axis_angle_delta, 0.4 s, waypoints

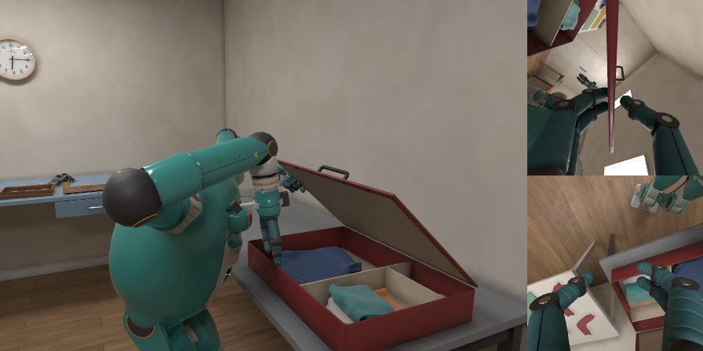R 308 -284 280, 13 5 -99, -30 95 1, 61, tips 0 -40 145, 12 39 147, -12 39 146. L 305 357 318, 40 -90 16, 54 37 75, 14, tips 0 16 145, 12 -15 147, -12 -15 147. Base. Camera 432 -1102 608, -18 97 -18, 98 18 0

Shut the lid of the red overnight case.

right position: 0.0 0.0 0.0; gripper: 6.2; thumb: 0.0 0.0 0.0; index: 0.0 0.0 0.0; middle: 0.0 0.0 0.0
left position: -2.0 -1.6 -3.2; rotation: 0.82 -0.50 -0.27 10.1; gripper: 1.1; index: 0.0 0.4 0.0; middle: 0.0 0.2 -0.1
base: 0.0 0.0 0.0
